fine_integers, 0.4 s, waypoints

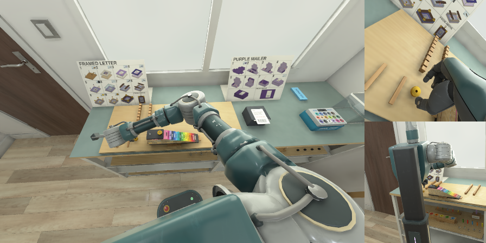R 511 142 846, 0 0 -100, 97 -26 0, 22, tips 15 21 124, 15 73 125, 6 44 74, -10 41 66, -21 39 60. Base. Head -18 56. Camera 122 -23 1466, 53 -17 -83, -31 -95 0
51088,14154,84599,24878,19157,-58,2196,1484,2124,12429,1506,7254,12535,631,4385,7427,-992,4051,6626,-2108,3880,5967,0,0,0,-3186,9767

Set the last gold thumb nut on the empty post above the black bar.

51236,14199,81287,24928,19191,63,2120,1488,2186,12452,1444,7165,12526,628,4392,7444,-996,4057,6627,-2077,3882,5976,3,6,0,-3178,9766
